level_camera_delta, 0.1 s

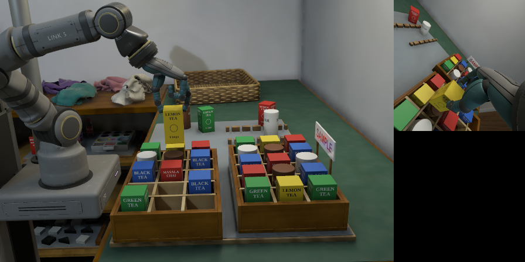R -61 219 845, 0 100 1, 100 0 3, 24, tips 13 14 104, 13 64 105, 5 37 55. Base. Camera 415, -1 31 95, 100 4 0

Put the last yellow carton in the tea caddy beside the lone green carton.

R498503430499502500485t500507499i500494499m500500500 B500500500
